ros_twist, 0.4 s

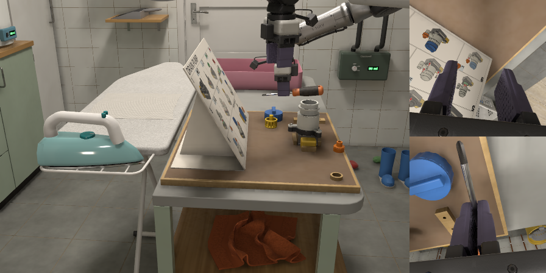R 563 -267 97, -6 -4 -100, 61 -79 -1, 5. L 360 1 278, 0 0 -100, -94 35 0, 46. Base. Camera -378 854 523, 72 -59 -38, -64 -77 -1

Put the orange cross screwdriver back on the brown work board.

right_twist: {linear: {x: 0.002, y: 0.000, z: -0.129}, angular: {x: 0.08, y: -0.11, z: 0.22}}
right_gripper: {position: 0.000}
left_twist: {linear: {x: 0.000, y: 0.000, z: 0.000}, angular: {x: 0.00, y: 0.00, z: 0.00}}
left_gripper: {position: 0.046}
cmd_vel: {linear: {x: 0.000, y: 0.000}, angular: {z: 0.000}}
